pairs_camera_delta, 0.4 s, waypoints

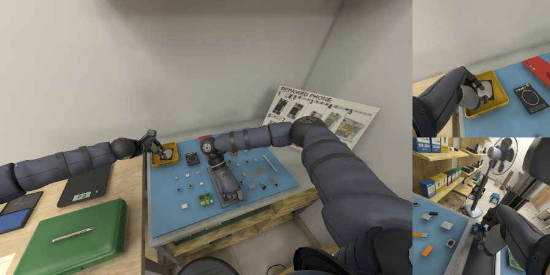R 119 224 550, 33 74 59, 28 52 -81, 8, tips 18 30 107, 18 62 108, 6 44 67, -10 41 59, -21 41 54. L -210 68 662, 45 55 71, 31 65 -70, 6, tips 15 -32 125, 16 -62 126, 7 -44 74, -10 -40 66, -21 -39 59. Base. Camera 1458, 0 -73 -68

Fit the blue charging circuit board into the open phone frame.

R: position x=+2 y=+12 z=+10 rotation rx=+0.4 ry=+0.3 rz=+0.2 grip=-8 thumb thumb_x=+0 thumb_y=+3 thumb_z=-2 index index_x=+0 index_y=-4 index_z=-1 middle middle_x=+0 middle_y=+0 middle_z=+0 ring ring_x=+0 ring_y=+0 ring_z=+0 little little_x=+0 little_y=+0 little_z=+0 | L: position x=+0 y=+0 z=+0 grip=-1 thumb thumb_x=+0 thumb_y=+0 thumb_z=+0 index index_x=+0 index_y=+1 index_z=-1 middle middle_x=+0 middle_y=+0 middle_z=+0 ring ring_x=+0 ring_y=+0 ring_z=+0 little little_x=+0 little_y=+0 little_z=+0 | base forward=+0 left=+0 turn_left=+0.0
